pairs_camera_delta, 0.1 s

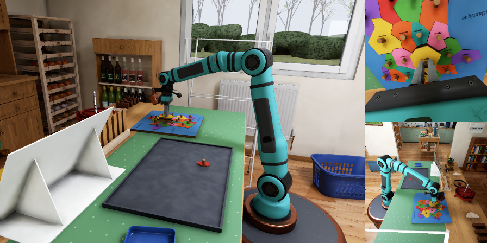R -100 -47 1512, -4 94 33, -21 32 -93, 10. Camera 527, 4 -94 -33

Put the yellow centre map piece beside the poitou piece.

position x=+0 y=+2 z=+1 grip=-10
